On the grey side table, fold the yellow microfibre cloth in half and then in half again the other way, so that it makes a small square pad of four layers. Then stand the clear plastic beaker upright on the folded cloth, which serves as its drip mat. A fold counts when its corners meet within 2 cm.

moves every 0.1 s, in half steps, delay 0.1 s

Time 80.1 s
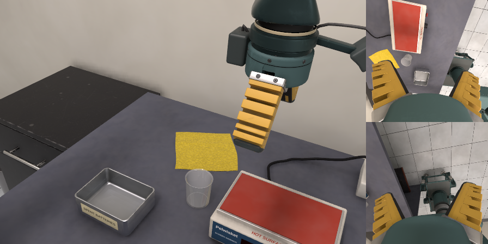C533 R497569244500600500450500413087e420488233 L528558338500600500450500413087e449480349

hold
L499506510500492500500
L497514525500480500500
L493526544500466500500
L490534558500456500500
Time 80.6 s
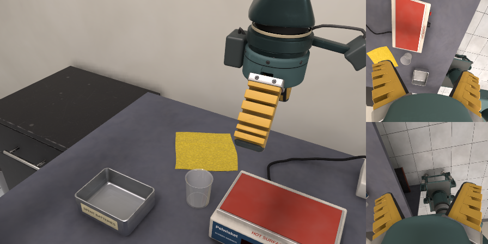C533 R497569244500600500450500414087e420488233 L527561343500600500462500407087e449480350

L489540568500448500500
L490542572500444500500
L489544574500444500500
L488544575500442500500
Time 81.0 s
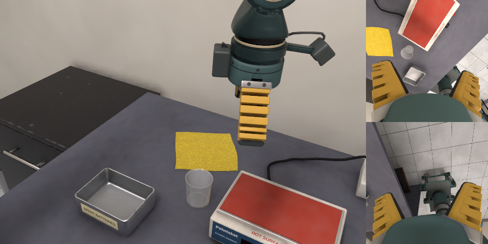C533 R497569244500600500450500414087e420488233 L525570358500600500500500400087e450482353

L489544574500442500500
L489544574500442500500
L490544572500444500500
L489544574501444499500
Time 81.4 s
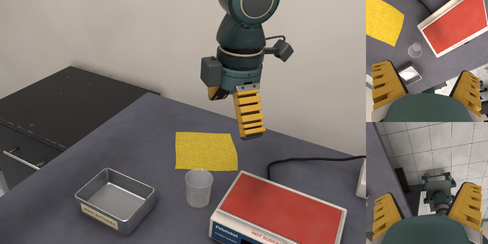C533 R497569244500600500450500414087e420488233 L522579373500600499541500409087e453485355

L489544574501444499500
L488542575500444500500
L489544574500444500500
L489544574500442500500
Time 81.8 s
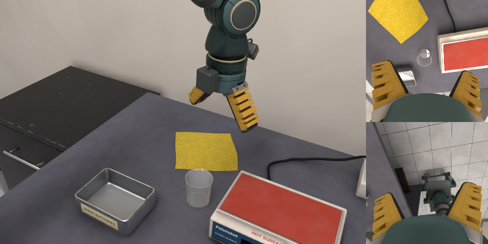C533 R497569244500600500450500414087e420488233 L520588389500600500574500433087e458489359

L490542572500444500500
L489542574500444500500
L488544572501444501500
L489542568501446501500
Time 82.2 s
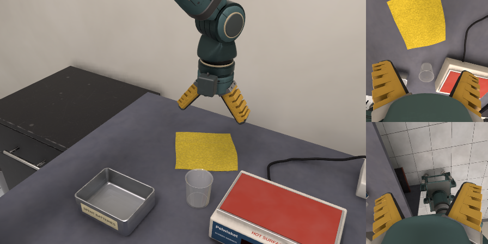C533 R497569244500600500450500414087e420488233 L517597404500600500595500468087e464497363

L490536561501452499500
L493528550501462499500
L496518530500478500500
hold
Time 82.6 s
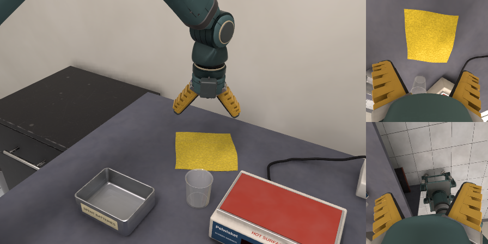C533 R497569244500600500450500414087e420488233 L516603414500600500600500496087e468503367

hold
hold
L500502500500500500493
L501518504
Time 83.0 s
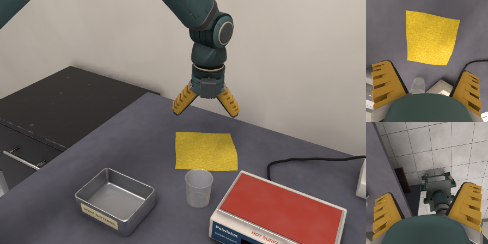C533 R497569244500600500450500414087e420488233 L515604415500600500600500496087e468503367

L503538508500498500480
L504562516
L506578520500498500488
L507580518501498499500
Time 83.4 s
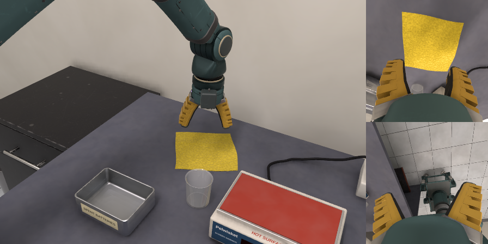C533 R497569244500600500450500414087e420488233 L516615417499600499600501498058e473512371

L504572516501498499497
L503554508
L501542504
L500534503
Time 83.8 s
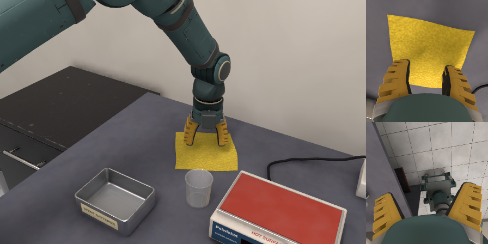C533 R497569244500600500450500414087e420488233 L517628420500600500600500499056e476521374

L499530501
L500518500
L501506499
hold
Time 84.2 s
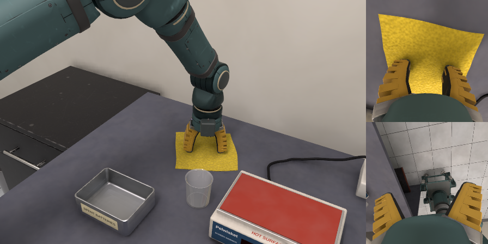C533 R497569244500600500450500414087e420488233 L517631420500600500600500499056e477523375

hold
L500502500500500500493
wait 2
L500502500500500500504
hold
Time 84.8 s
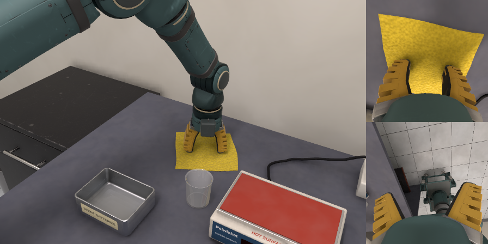C533 R497569244500600500450500414087e420488233 L517631420500600500600500499052e477523375

hold
L501504499499500501504
hold
L499502499500500500504
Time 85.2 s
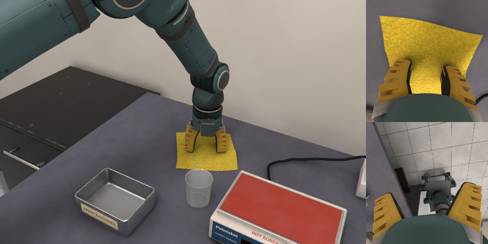C533 R497569244500600500450500414087e420488233 L517631420500600500600500499051e477524375

hold
hold
hold
L500504500500500500504
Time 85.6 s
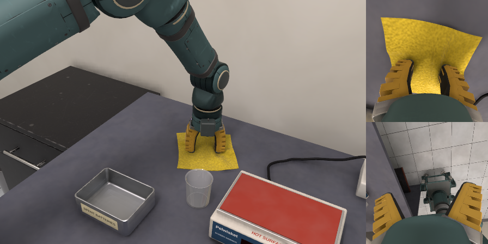C533 R497569244500600500450500414087e420488233 L517631420500600500600500499047e477523375

hold
hold
hold
hold
hold
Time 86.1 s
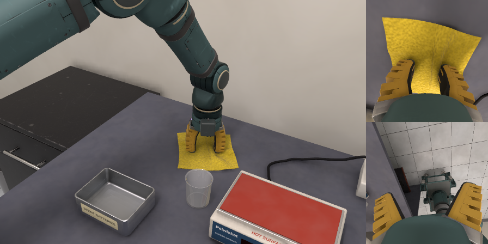C533 R497569244500600500450500414087e420488233 L517631420500600500600500499043e477523375

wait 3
L501504499499500501510
L501504499499500501505
L500504500500500500500
hold
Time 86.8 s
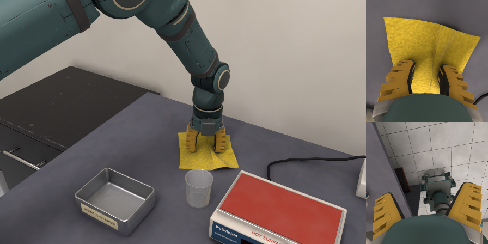C533 R497569244500600500450500414087e420488233 L517631420500600500600500499054e477523375

hold
hold
L500504500500500500504
hold
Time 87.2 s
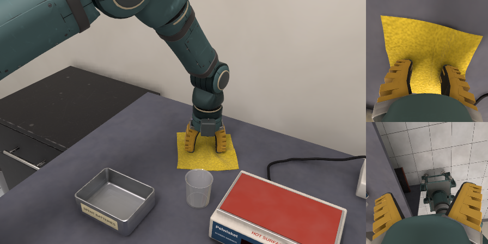C533 R497569244500600500450500414087e420488233 L517631420500600500600500499050e477523375

L500504500500500500509
hold
hold
L500504500
hold
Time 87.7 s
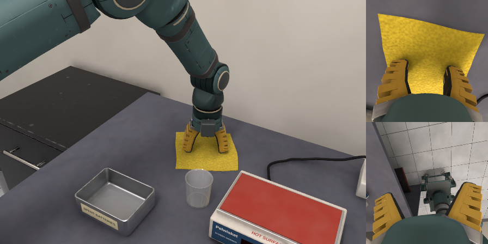C533 R497569244500600500450500414087e420488233 L517632420500600500600500499060e477523375

hold
L500496500
L500488500500500500490
L500486500500500500490
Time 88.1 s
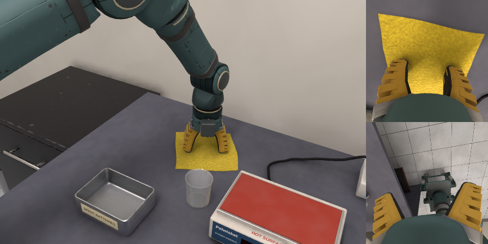C533 R497569244500600500450500414087e420488233 L517631420500600500600500499060e477523374

L500490500500500500463
hold
L500502500
L500504500
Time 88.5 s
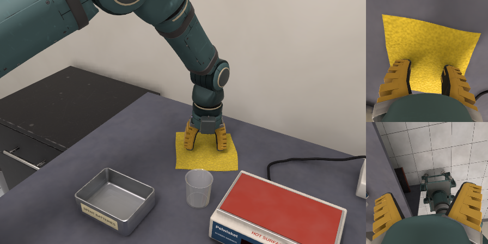C533 R497569244500600500450500414087e420488233 L517630420500600500600500499031e477522374

L500508500
L500510500
L500508500
L500504500
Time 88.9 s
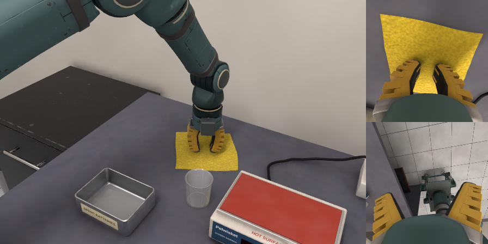C533 R497569244500600500450500414087e420488233 L517631420500600500600500499025e477523374

L500504500500500500493
hold
L500504500500500500492
hold
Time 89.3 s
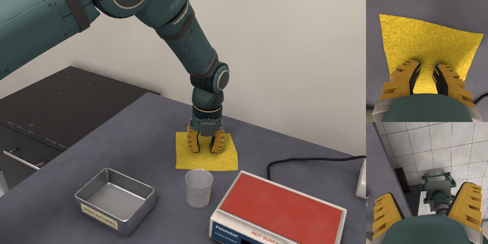C533 R497569244500600500450500414087e420488233 L517631420500600500600500499022e477523375

L500504500499500501494
hold
L500504500500500500492
L499504499500500500492
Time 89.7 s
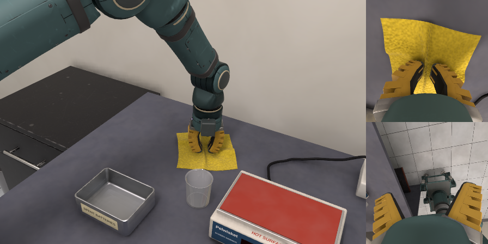C533 R497569244500600500450500414087e420488233 L517631420500600500600500499011e477524375

hold
L500504500
hold
hold
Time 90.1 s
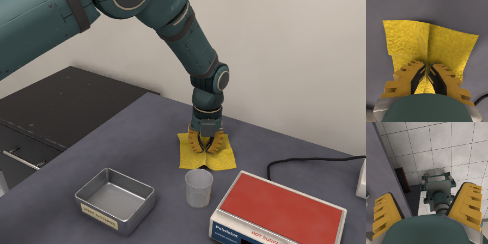C533 R497569244500600500450500414087e420488233 L517631420500600500600500499007e477524375

L500496500500500500509
L500490500500500500525
L500488500
L500488500500500500526
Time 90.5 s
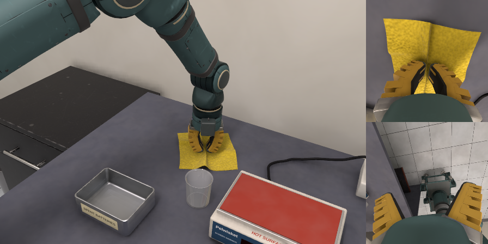C533 R497569244500600500450500414087e420488233 L517630420500600500600500499028e477522374

hold
L500500500
L500506500
L500510500
